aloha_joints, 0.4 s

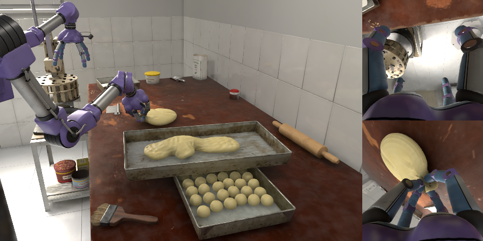R joints 18 2 91 29 -89 -84, 724 -273 49, 56 1 -83, -28 94 -18, 10, tips 0 -3 177, 21 -3 171, -1 27 173, -9 6 179. L joints 70 -5 44 57 -154 145, 773 227 286, -1 9 -100, -19 -98 -9, 195, tips 0 110 179, 110 0 179, 0 -110 179, -110 0 179. Camera -499 -1067 621, 84 39 -39, 42 -91 0
[1.223, -0.082, 0.766, 1.002, -2.682, 2.536, 1.00, 0.000, 0.110, 0.179, 0.110, 0.000, 0.179, 0.000, -0.110, 0.179, -0.110, 0.000, 0.179, 0.314, 0.041, 1.586, 0.505, -1.554, -1.460, 0.05, 0.000, -0.003, 0.177, 0.021, -0.003, 0.171, -0.001, 0.027, 0.173, -0.009, 0.006, 0.179]

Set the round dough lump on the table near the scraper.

[1.221, -0.082, 0.770, 1.004, -2.686, 2.539, 1.00, 0.000, 0.110, 0.179, 0.110, 0.000, 0.179, 0.000, -0.110, 0.179, -0.110, 0.000, 0.179, 0.217, -0.007, 1.735, 0.569, -1.686, -1.327, 0.00, 0.000, 0.024, 0.158, 0.001, 0.000, 0.159, 0.000, 0.004, 0.160, 0.032, 0.000, 0.147]
